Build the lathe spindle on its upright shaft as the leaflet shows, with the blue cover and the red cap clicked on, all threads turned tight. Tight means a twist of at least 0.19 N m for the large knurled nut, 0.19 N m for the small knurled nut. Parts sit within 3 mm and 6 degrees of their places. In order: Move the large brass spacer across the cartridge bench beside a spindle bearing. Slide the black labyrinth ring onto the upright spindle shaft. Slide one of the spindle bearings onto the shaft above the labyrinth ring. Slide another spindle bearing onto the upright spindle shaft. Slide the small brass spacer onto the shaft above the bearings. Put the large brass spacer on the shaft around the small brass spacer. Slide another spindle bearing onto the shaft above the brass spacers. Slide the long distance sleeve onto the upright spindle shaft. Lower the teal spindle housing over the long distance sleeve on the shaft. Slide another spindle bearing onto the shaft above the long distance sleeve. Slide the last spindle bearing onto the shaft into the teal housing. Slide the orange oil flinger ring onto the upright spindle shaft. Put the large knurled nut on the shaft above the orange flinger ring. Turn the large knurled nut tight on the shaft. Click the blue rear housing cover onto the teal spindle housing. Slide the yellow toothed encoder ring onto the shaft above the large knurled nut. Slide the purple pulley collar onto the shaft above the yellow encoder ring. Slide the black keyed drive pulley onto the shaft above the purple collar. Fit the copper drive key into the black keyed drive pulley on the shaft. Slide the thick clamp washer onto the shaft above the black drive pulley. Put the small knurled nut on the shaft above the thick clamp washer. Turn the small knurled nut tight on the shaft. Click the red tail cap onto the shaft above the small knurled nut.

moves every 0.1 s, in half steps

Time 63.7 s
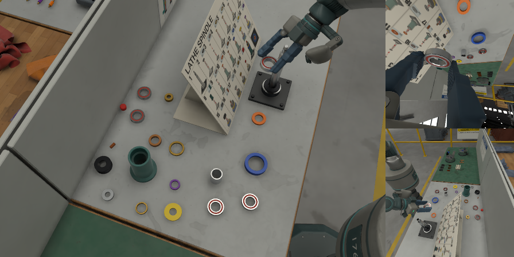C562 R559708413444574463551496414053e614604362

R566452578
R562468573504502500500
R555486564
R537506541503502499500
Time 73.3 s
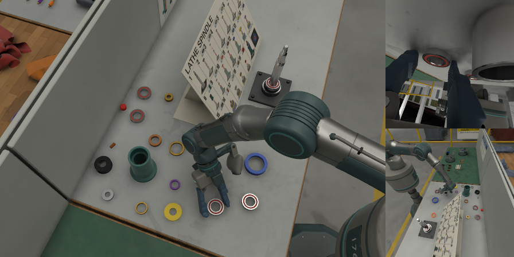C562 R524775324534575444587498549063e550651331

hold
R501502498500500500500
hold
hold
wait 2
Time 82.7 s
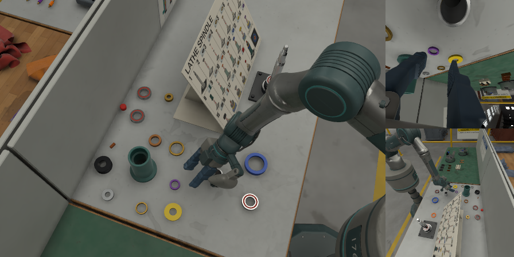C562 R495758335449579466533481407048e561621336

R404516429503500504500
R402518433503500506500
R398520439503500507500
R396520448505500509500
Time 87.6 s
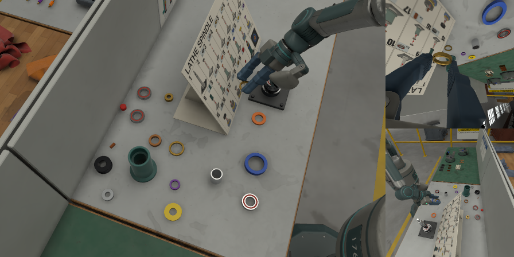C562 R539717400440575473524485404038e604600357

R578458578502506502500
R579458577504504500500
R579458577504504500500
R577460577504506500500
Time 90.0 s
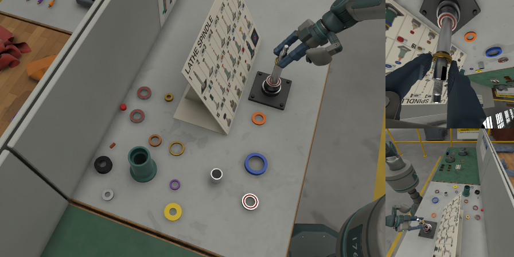C562 R571731432437575481517489402038e623621373

R500542496
R500552496
R500562494
R500566494
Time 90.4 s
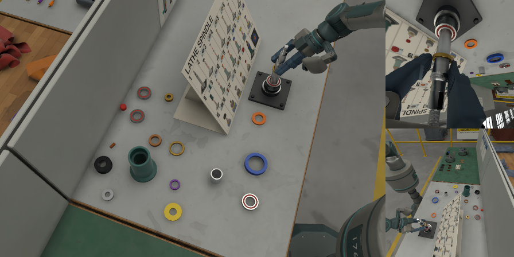C562 R571740432437575481517489402038e622630375

R500560494
R500550494
R500538494
R500530494
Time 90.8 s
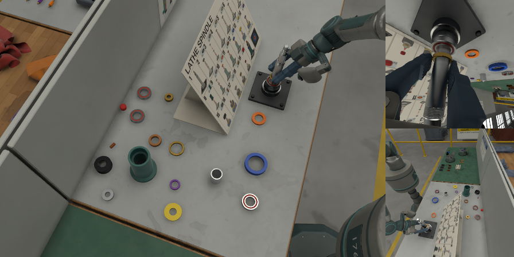C562 R571753432437575482517490402038e622639377

R502520494
R502512494498500500511
R500504494
hold
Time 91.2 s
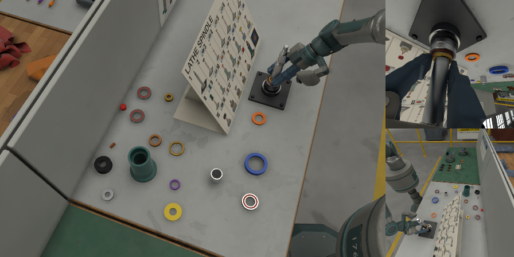C562 R571757432437575482516490402038e622641378

hold
R502496498
R504496494
R504496492
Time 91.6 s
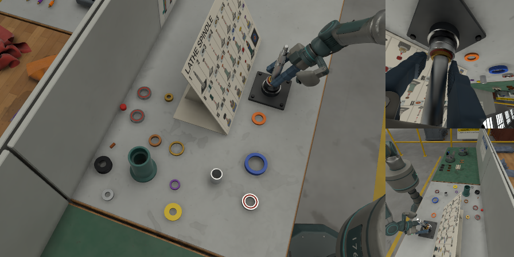C562 R571757431437575481517489402049e622641378

hold
hold
hold
R514478502
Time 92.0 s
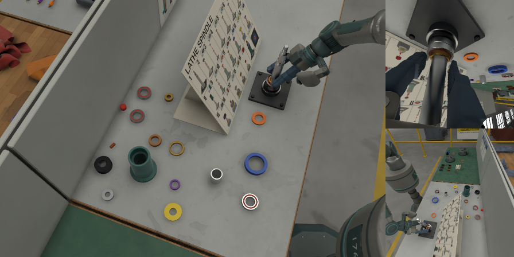C562 R571757431437575481517489402049e622641378

R530458505
R552446499500504498500
R564450481498506498500
R564466446494510496500
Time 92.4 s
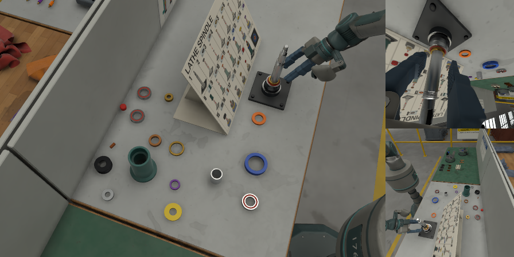C562 R582747429437576483513488401049e628631376

R553486411492512494500
R513496393492510494500
R471500388491504495500
R438504393491498495500
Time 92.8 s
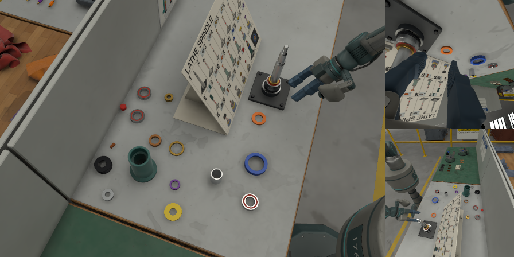C562 R582747407439577482506482402049e628616371

R421504404493496497500
R411502413496496499500
R406502418498494498515
R405502422498494498500
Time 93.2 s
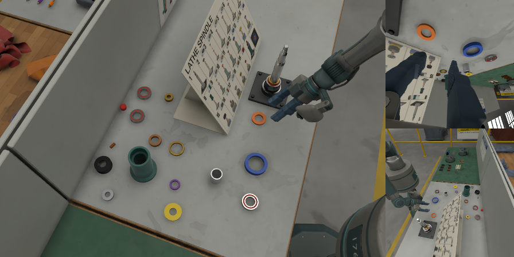C562 R562748388441578479509480402055e613612367

R404504425498494498500
R403504429
R402504430500496500500
R399504434500494500500
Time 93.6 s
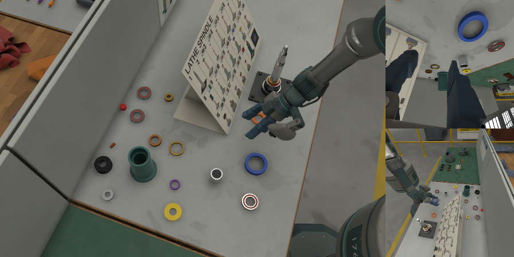C562 R540750373443579476512479403064e596611360

R396508440
R394514449502496502500
R391518459504496504500
R387522471506498505500
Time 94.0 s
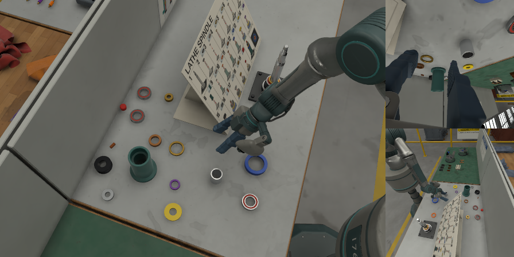C562 R516753363443579475515481403064e579615351

R385530486509500507500
R386534502508500508500
R390536514508500510500
R404540522510500510500
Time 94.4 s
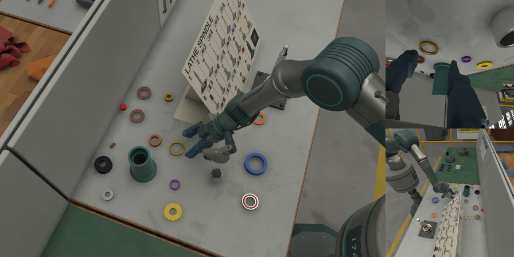C562 R491762364440577479517487402064e566628345

R424542524508502508500
R452542519506502506500
R478538511504502506500
R494522506
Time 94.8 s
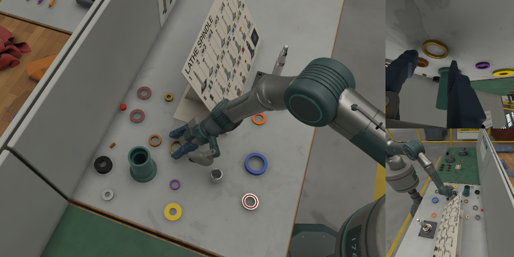C562 R482770366437576482517490402064e561642345

R500504504
R502496502502500500500
hold
hold
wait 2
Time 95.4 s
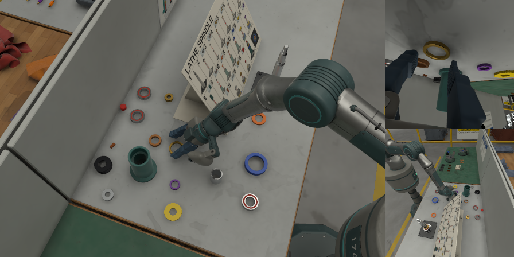C562 R482771367437576483517491402064e561643345

R502504502
R502512506
R502516504
R502514500
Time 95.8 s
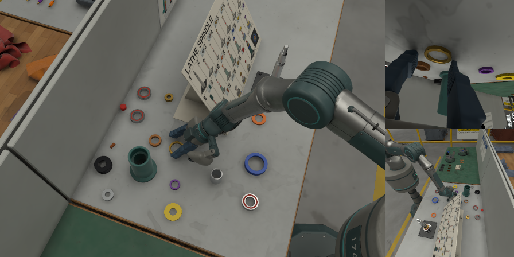C562 R481774368437576483517491402064e561646345

R502508498
R502504498
hold
hold
R502504498500500500490
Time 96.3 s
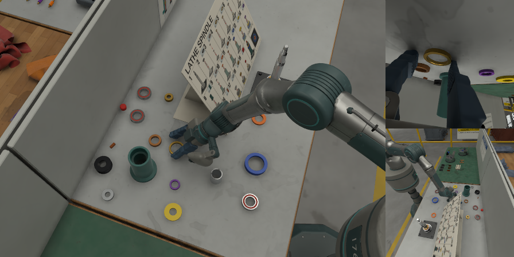C562 R481775368437576483517492402064e561647345

R502504498500500500490
R502504498498500500490
R502504496498500500490
R503504490498500500491
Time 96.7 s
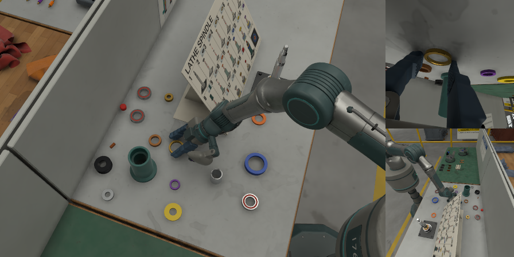C562 R481775370436575484516493402055e561647346

hold
hold
hold
R503504492496500500492
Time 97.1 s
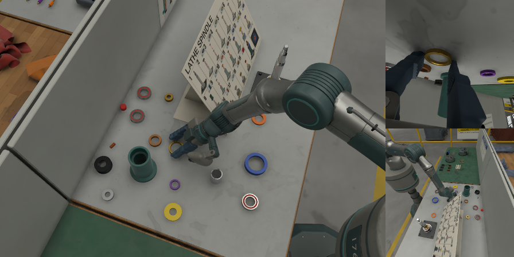C562 R481775369436575484516493402053e561647345

hold
hold
R505480490
R507456488496498498500
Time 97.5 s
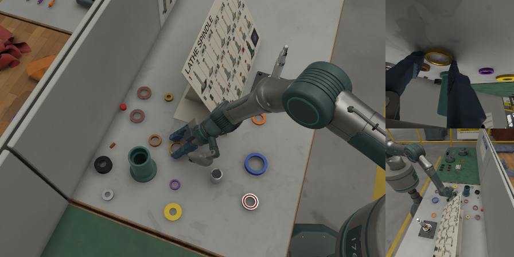C562 R481772368436575483516492402053e561646345

R519430485498498496500
R539418478498496496500
R559410477496494496500
R575410482494492494500
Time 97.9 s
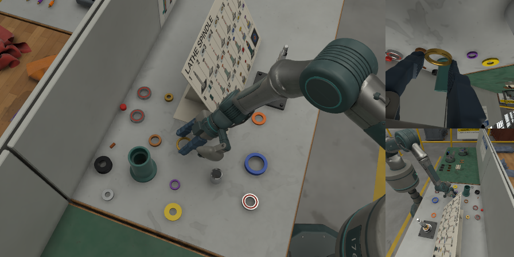C562 R491755364439577480519490402053e565627344

R586414497494492496500
R590418511494492498500
R589422527496492500500
R588428539496492500500
